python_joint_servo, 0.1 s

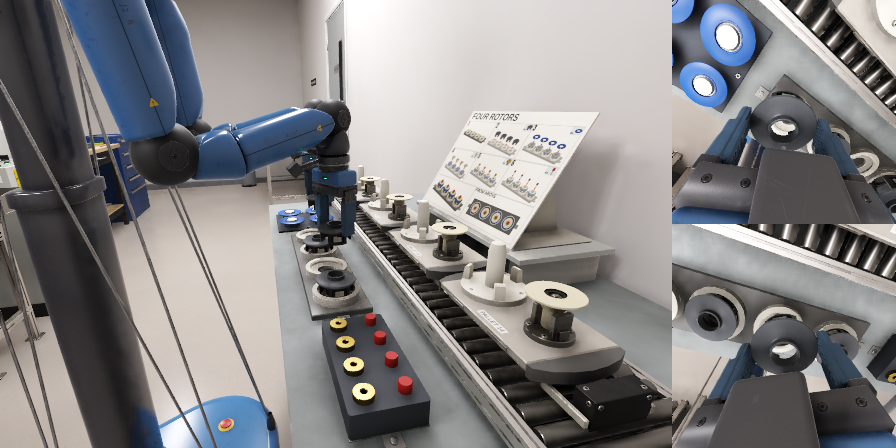R joints -27 4 100 0 -104 -1, 416 -48 77, 0 0 -100, 46 -89 0, 77. L joints 0 -2 107 0 -105 28, 422 214 83, 0 0 -100, 47 -88 0, 77. Torso joints 845. Base. Camera 282 -776 322, 17 93 -31, 98 -19 -3
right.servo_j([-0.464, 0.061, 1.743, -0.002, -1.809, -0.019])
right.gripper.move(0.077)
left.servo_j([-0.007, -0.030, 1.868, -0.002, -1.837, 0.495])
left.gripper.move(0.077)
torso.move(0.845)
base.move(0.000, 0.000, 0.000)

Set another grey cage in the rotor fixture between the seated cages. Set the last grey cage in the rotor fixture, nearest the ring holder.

right.servo_j([-0.493, 0.017, 1.713, -0.002, -1.734, -0.033])
right.gripper.move(0.065)
left.servo_j([-0.089, -0.092, 1.852, 0.007, -1.762, 0.613])
left.gripper.move(0.065)
